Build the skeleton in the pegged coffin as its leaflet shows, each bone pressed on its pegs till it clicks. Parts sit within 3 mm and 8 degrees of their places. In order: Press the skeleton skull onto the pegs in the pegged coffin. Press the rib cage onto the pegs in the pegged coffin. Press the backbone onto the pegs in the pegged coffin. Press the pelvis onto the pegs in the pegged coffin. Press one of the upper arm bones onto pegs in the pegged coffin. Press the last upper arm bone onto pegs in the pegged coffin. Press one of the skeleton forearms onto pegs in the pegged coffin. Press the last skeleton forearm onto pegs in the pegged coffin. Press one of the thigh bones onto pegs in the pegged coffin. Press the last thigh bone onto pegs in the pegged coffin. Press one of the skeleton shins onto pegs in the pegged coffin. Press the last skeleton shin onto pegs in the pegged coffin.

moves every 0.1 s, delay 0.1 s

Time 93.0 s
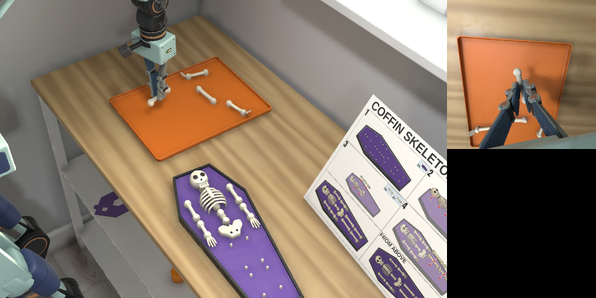C546 R458764559500600501419500558009e416628521

R526500440500482500500
R526500439499482500500
R526500440499483500500
R527500439499483500500
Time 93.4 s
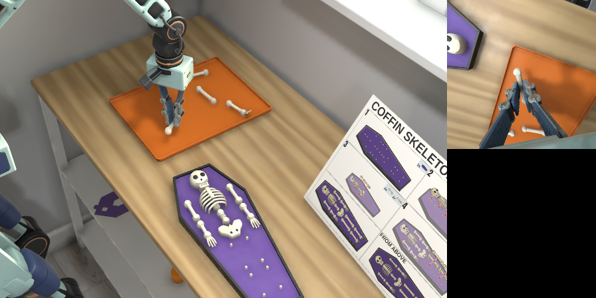C546 R469763532500600500406500535009e422626503

R526500440500483500500
R527500439500482499500
R526500440500482499500
R526500440499483500500
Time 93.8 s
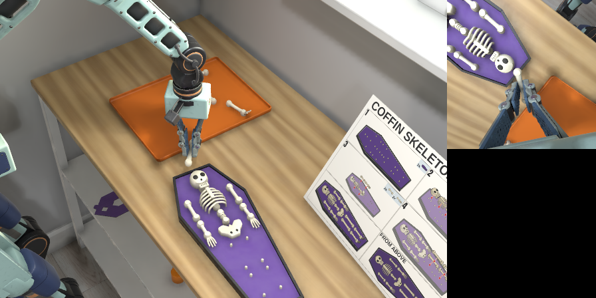C546 R481763506500600500400500509009e427628485

R527500439500483500500
R527501438500482499500
R526500438500482499500
R526500441499483499500
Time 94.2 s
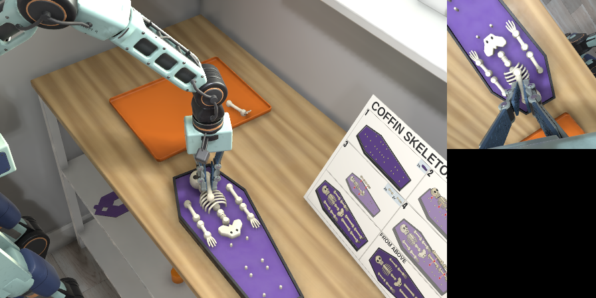C546 R492763479500600501401500483009e429633467

R527500440499483499500
R526501440500484500500e503526464
R523504444500487500500
R520509453500491499500
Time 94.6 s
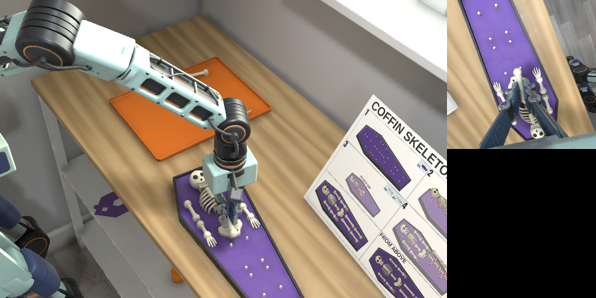C546 R503763454499600500408500460009e431643452

R513515470499495499500
R507518486499498499500
R502513496
hold
